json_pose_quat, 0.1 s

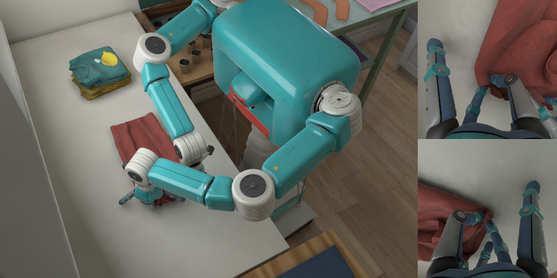R 395 101 793, 0 0 -100, 45 89 0, 1, tips 0 -15 121, 83 0 119, 0 -1 122, -86 0 116. L 519 74 794, -3 -6 -100, -51 -86 7, 1, tips 0 11 122, 89 0 115, 0 -3 124, -91 0 113. Base. Camera 687 615 1799, -35 -51 -79, -83 56 1
{"right": {"position": [0.395, 0.101, 0.793], "rotation": [0.001, 0.231, 0.973, 0.000], "gripper": 0.001, "thumb": [0.000, -0.015, 0.121], "index": [0.083, 0.000, 0.119], "middle": [0.000, -0.001, 0.122], "ring": [-0.086, 0.000, 0.116]}, "left": {"position": [0.519, 0.074, 0.794], "rotation": [0.033, 0.964, -0.262, -0.006], "gripper": 0.001, "thumb": [0.000, 0.011, 0.122], "index": [0.089, 0.000, 0.115], "middle": [0.000, -0.003, 0.124], "ring": [-0.091, 0.000, 0.113]}, "base": [0.000, 0.000, 0.000]}

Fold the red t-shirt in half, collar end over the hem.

{"right": {"position": [0.395, 0.101, 0.792], "gripper": 0.000, "thumb": [0.000, 0.004, 0.109], "index": [0.085, 0.000, 0.117], "middle": [0.000, -0.030, 0.094], "ring": [-0.080, 0.000, 0.119]}, "left": {"position": [0.519, 0.074, 0.792], "rotation": [0.033, 0.965, -0.262, -0.007], "gripper": 0.000, "thumb": [0.000, -0.011, 0.107], "index": [0.085, 0.000, 0.118], "middle": [0.000, 0.032, 0.093], "ring": [-0.086, 0.000, 0.117]}}
